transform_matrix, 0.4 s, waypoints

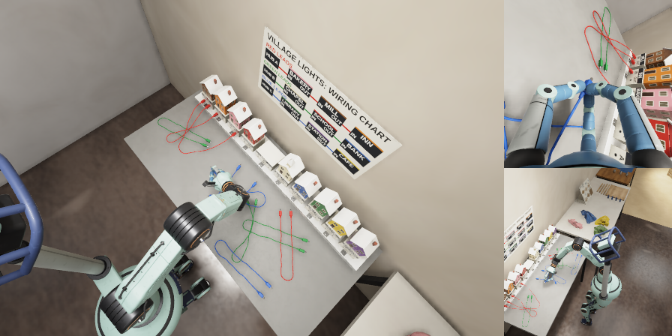R 508 246 102, 10 82 -56, 93 13 36, 5, tips 0 -13 145, 4 2 141, -11 8 145. Base. Camera 322 -143 1247, 27 23 -93, 74 -67 5
matrix: -0.364 0.926 0.102 0.508 0.555 0.128 0.822 0.246 0.748 0.355 -0.561 0.102; gripper: 0.005; thumb: 0.000 -0.013 0.145; index: 0.004 0.002 0.141; middle: -0.011 0.008 0.145
base: 0.000 0.000 0.000

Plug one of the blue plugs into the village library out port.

matrix: -0.191 0.962 0.194 0.500 0.508 -0.072 0.859 0.236 0.840 0.263 -0.475 0.199; gripper: 0.000; thumb: 0.000 0.004 0.136; index: -0.006 -0.003 0.134; middle: 0.008 -0.008 0.130
